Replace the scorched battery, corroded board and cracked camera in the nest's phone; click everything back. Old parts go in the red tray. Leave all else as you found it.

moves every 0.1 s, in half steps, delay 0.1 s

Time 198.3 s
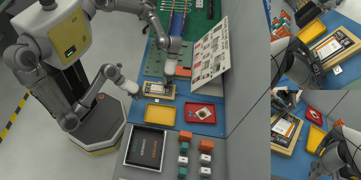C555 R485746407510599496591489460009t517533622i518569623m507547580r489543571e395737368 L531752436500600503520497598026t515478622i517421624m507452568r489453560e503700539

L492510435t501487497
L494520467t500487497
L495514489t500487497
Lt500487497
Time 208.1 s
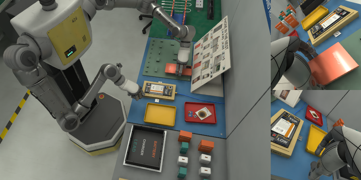C555 R485746407510599496591489460009t517533622i518569623m507547580r489543571e395737368 L553754463500600500520500598073t511493634i526404635m507403635r489455561e502692550

Lt501481499
Lt501481499
L496496499t501481499
L490490493t501481499
L483482483t501481499
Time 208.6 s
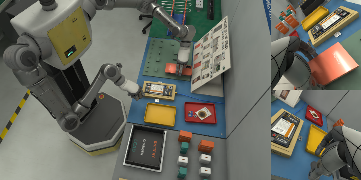C555 R485746407510599496591489460009t517533622i518569623m507547580r489543571e395737368 L553753463500600500520500598073t511493634i526404635m507403635r489454560e502691550

L460486460t501481499
L439494437t501481499
L428498425t501481499
L425496423t501481499
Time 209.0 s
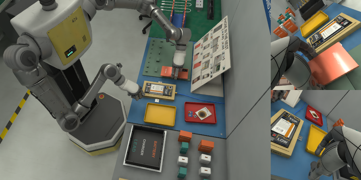C555 R485746407510599496591489460009t517533622i518569623m507547580r489543571e395737368 L544752453500600500520500598073t511493634i526404635m507403635r489454560e502693549

L426498421500498500500t501481499
L426498421t501481499
L426498424t501481499
L432498433t501481499
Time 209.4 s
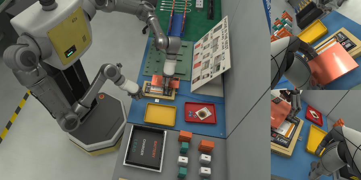C555 R485746407510599496591489460009t517533622i518569623m507547580r489543571e395737368 L528752436500600500519500598073t511493634i526404635m507403635r489454560e501701541

L451506451t501481499
L471514472t501481499
L486510488t501481499
Lt501481499
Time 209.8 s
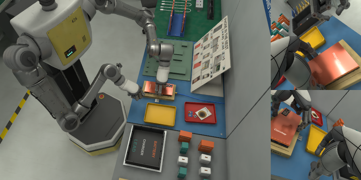C555 R485746407510599496591489460009t517533622i518569623m507547580r489543571e395737368 L519754426500600500519500598073t511493634i526404635m507403635r489454560e500707534

Lt501481499
Lt501481499
Lt501481499
L497502500t501481499
L499506502t500481499
L499508502t500481499
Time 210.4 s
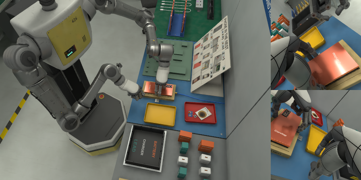C555 R485746407510599496591489460009t517533622i518569623m507547580r489543571e395737368 L519754426500600500519500598073t511493634i526404635m507403635r489454560e500708534

L497506500t500481499
Lt500481499
Lt500481499
Lt500481499
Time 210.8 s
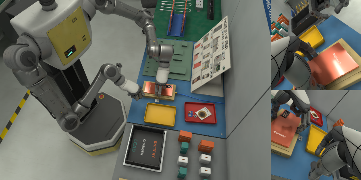C555 R485746407510599496591489460009t517533622i518569623m507547580r489543571e395737368 L519755427500600500519500598073t511493634i525404635m507403635r489454560e499708534

Lt500486499i500508500m500507500
Lt500495500i500503500m500502500
Lt500501500i500499500m500499500
hold
Li500499500m500499500
Lt500501500i500499500m500498500
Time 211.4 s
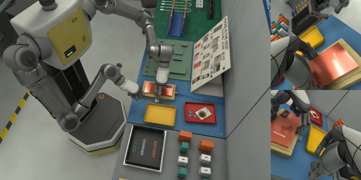C555 R485746407510599496591489460009t517533622i518569623m507547580r489543571e395737368 L519755427500600500519500598076t511495634i526403635m507403635r489454560e499708534

Lt500502500i500497500m500496500
Lt499507500i500494500m500492501r500501503
Lt499506500i500495500m500491501r500502506
Lt499503500m500497500r500502508
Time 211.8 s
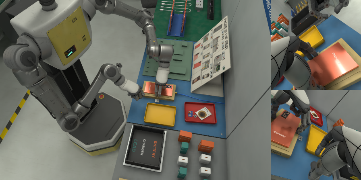C555 R485746407510599496591489460009t517533622i518569623m507547580r489543571e395737368 L519756427500600500519500598083t511498634i526399635m507398635r489454561e499708534

Lm500501500r500502507
Lm500503500r500501505
hold
Lr500500502
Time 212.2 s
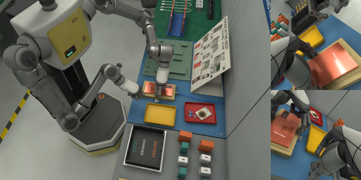C555 R485746407510599496591489460009t517533622i518569623m507547580r489543571e395737368 L519756427500600500519500598089t510501634i526396635m507396635r489457569e499708534

hold
L498496499
L498488499
L496480499t500498500i500503500m500502500
L493476500500502500500t501495500i500506500m500505500e504498498
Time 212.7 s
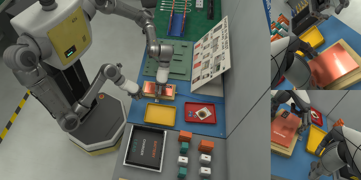C555 R485746407510599496591489460009t517533622i518569623m507547580r489543571e395737368 L519754427500600500519500598088t510501634i526397635m507397635r489457571e500708534

L490478500t501495500i500506500m500508500
L493486500500502500500t501495500i500506500m500505500
Lt501495500i500506500m500505500
Lt500499500i500502500m500501500
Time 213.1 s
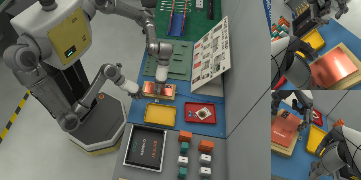C555 R485746407510599496591489460009t517533622i518569623m507547580r489543571e395737368 L518751427500600500520500598075t511495634i526404635m507404635r489457571e500707534

Lt500494501i500503501m500504500r500500499
Lt500498500i500503500m500502500r500499500
L498504499t501496500i500505500m500505500r500499500
L501508496t500497500i500504500m500505500r500500501
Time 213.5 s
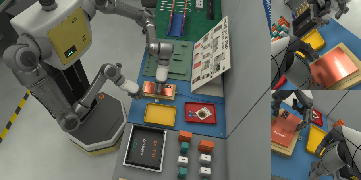C555 R485746407510599496591489460009t517533622i518569623m507547580r489543571e395737368 L518751427500600500520500598067t512491634i526408635m507407635r489456571e500707534

L500506497t501496500i500503500
L498502499t500496500i500502500m500502500r500501500
L497504500t501486499i499508500m500506499r500500497
L497508500t500499500i500501500m500501500r500500499
